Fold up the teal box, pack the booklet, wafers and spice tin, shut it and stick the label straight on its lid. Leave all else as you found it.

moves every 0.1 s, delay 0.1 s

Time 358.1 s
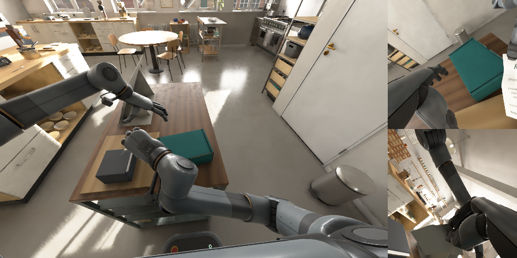C547 R451588315455561566440425528000t517542623i524556624m506553624r487550620e564621267 L449599352487599496406486470096t517537606i532370606m506369607r479369604e386552276

R516502504504516504500e495510474
R517502503504516505500t502508497m500496498e497508477
R517502504505516505500t501507498
R517502504505516504500t501508497i500493498
R517502505505517504500t502510496i499493497m500495497
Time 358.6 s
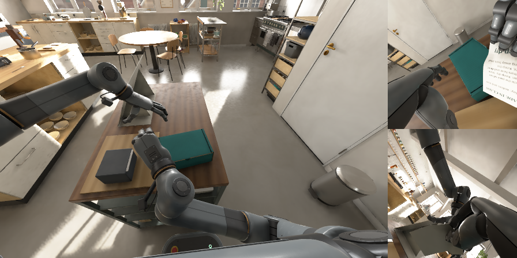C547 R461589318472552581457418538000t517542623i524555624m506553624r487550620e562625255 L448599352487599496406486470096t517537606i532370606m506369607r479369604e386552276

R517502505504517505500t501509497m500496498
R517503505504516505500t501508497i500494498
R518503505505515505500
R520505507507515505500t501507498i500495498
R523507508509514505500t501508498i500494498
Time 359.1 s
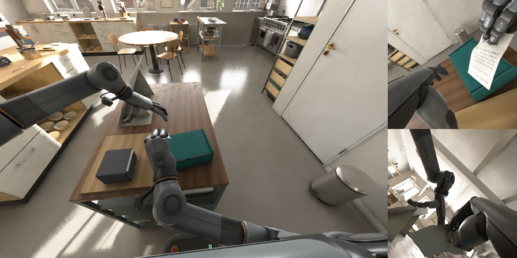C547 R473590322495541591479410539000t517541623i524555624m506553624r487550620e561627250 L448599352487599496406486470096t517537606i532370606m506369607r479369604e386552276

R526509509510512504500t501507498i500495498
R528511510511511504500
R527512510511511505500
R525511510511510504500
R519508508508508503500
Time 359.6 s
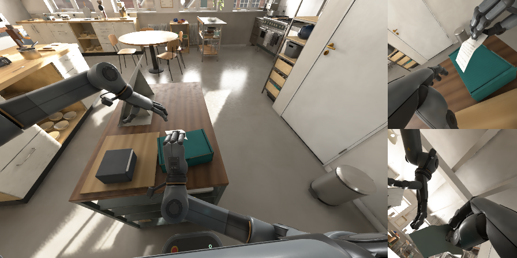C547 R486595327510524597491403525000t517542623i524555624m506553624r487550620e569625252 L448599352487599496406486470096t517537606i532370606m506369607r479369604e386552276

R512505505505505502500
R506502502503503501500
hold
hold
hold
R500503500500500499500
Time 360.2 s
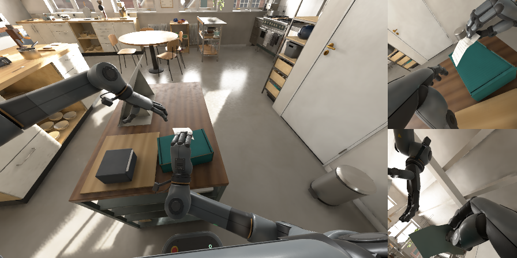C547 R489596328514519597494402520000t517542623i524555624m506553624r487550620e570625253 L448599352487599496406486470096t517537606i532370606m506369607r479369604e386552276

R499507500500499497500
R499511499501498495500
R499513499502498494500
R499515499502498494500
R499515499501498494500
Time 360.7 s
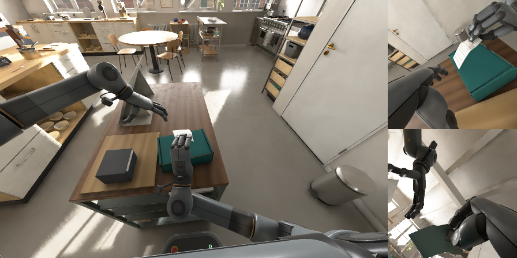C547 R489601328513516598487402517000t517542623i524555624m506553624r487550620e573624253 L448599352487599496406486470096t517537606i532370606m506369607r479369604e386552276

R500512499501498494500
R500508499501499496500
R500504499501499498500
hold
R500500500
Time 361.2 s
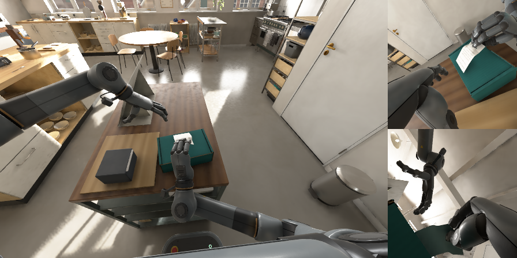C547 R489605327512513598479403515000t517542623i524555624m506553624r487550620e575623254 L448599352487599496406486470096t517537606i532370606m506369607r479369604e386552276

hold
L502500499
R500502501 L508503497502501501500
R500504501 L516508495505502502500
R501506501 L526513491509502504500
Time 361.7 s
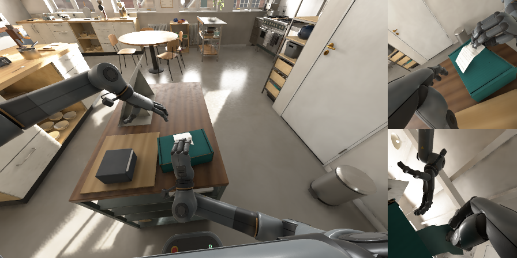C547 R488606328512513598479403515000t517542623i524555624m506553624r487550620e575623254 L451600352486599498405486471096t517537606i532370606m506369607r479369604e386552276

R501508501499500500500 L532516489511502505500
R501508500496501499500 L530518489510501504500
R501506499493501498500 L523519490506501502500
R500505498492501497500 L514516493
R500505498492502497500 L508512495
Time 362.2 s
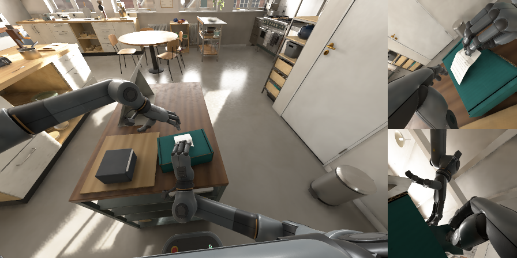C547 R489610328513521597477406523000t517542623i524555624m506553624r487550620e575624251 L465609347479597513406484471096t517537606i532370606m506369607r479369604e387553277

R500503498493502498500 L504506497
R500503498494501498500 L501502499
R500501499
hold
hold
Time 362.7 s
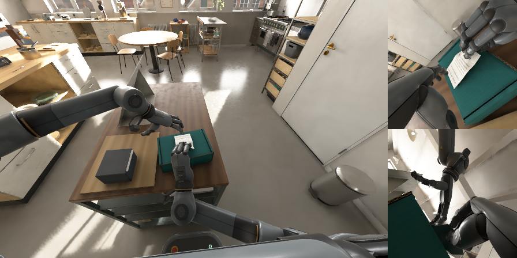C547 R489612327516528595475409532000t517542623i524555624m506553624r487550620e574624248 L466611346480597513406484471096t517537606i532370606m506369607r479369604e387554277

hold
R501500500500499500500
R501500499
R501500499500498500500
R500500499500498500500
R500500499500498500500
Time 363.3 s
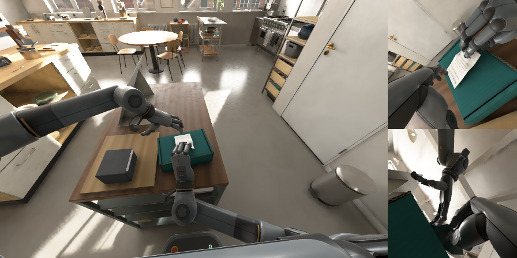C547 R489612327513528595474409531000t517542623i524555624m506553624r487550620e576624249 L466611346480597513406484471096t517537606i532370606m506369607r479369604e387554277

R500500499500498500500
hold
hold
L500503499502500501500e499496499
L500507498504501501500
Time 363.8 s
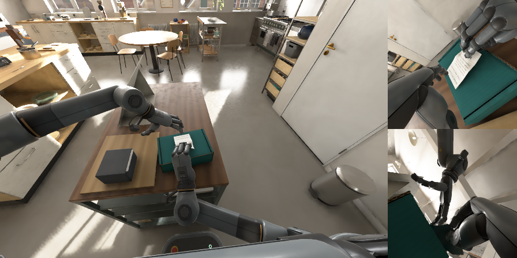C547 R489612326512528595473409531000t517542623i524555624m506553624r487550620e577624249 L466611346480597513406484471096t517537606i532370606m506369607r479369604e387553277

L501510498506501502500
L501512498506501502500
L500511498
L499509499
L499509500501500500500
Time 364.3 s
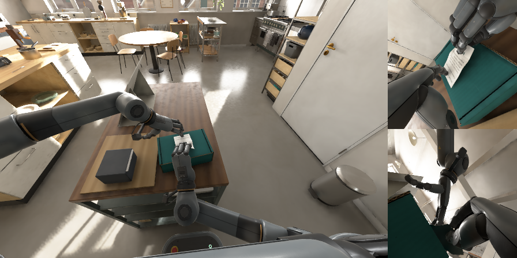C547 R489612327512528595473409531000t517542623i524555624m506553624r487550620e577624249 L466617346478595521406484471096t517537606i532370606m506369607r479369604e386554276

L500508500
L499508499i500501501
L499509499i500502502
Rt501509497i500494498
Rt502510496i500493497m500495498 Li500503503
